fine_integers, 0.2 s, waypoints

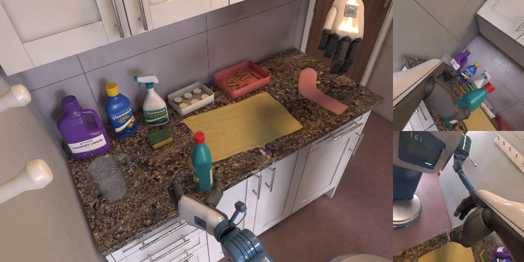R 549 46 1306, 6 8 -99, -69 73 2, 46, tips 21 33 176, 34 100 178, 9 100 178, -14 57 94, -31 55 85. L 549 586 1092, 82 -53 -19, -55 -84 -2, 90, tips 21 -11 176, 30 -122 178, 5 -122 178, -18 -123 173, -39 -126 155. Camera 31 828 1861, 64 -31 -70, -50 -86 -7
54893,4645,130606,-11250,28382,822,4578,2127,3295,17628,3389,9987,17758,929,10019,17785,-1370,5704,9386,-3058,5528,8495,54933,58632,109208,20937,-6371,17314,9028,2131,-1081,17645,3018,-12243,17813,537,-12235,17759,-1820,-12284,17260,-3897,-12559,15533

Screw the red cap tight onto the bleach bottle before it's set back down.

54939,4658,130596,-11260,28379,809,4615,2144,3306,17630,3387,9992,17756,926,10013,17789,-1372,5712,9398,-3036,5523,8499,53891,59328,109758,20887,-6383,17342,9085,2146,-1031,17699,3022,-12238,17816,542,-12322,17762,-1816,-12304,17260,-3886,-12558,15533
